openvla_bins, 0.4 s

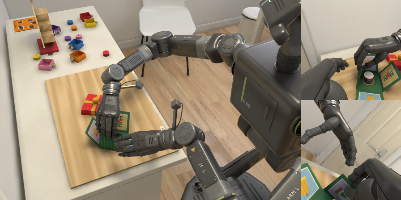R -135 123 1005, -8 97 23, 6 24 -97, 0, tips 16 40 124, 21 54 125, 4 52 124, -12 48 122, -28 50 109. L -47 137 969, -31 22 92, 94 -4 33, 96, tips 15 20 118, 21 -115 119, 4 -115 120, -12 -116 117, -28 -113 96. Base. Camera 1664, 1 -72 -69

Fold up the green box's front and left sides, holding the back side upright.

128 128 128 128 128 128 0 128 128 128 128 128 128 128 128 128 128 128 128 128 128 128 119 153 153 147 107 133 255 128 128 128 128 128 128 128 128 128 128 128 128 128 128 128 128 128 128
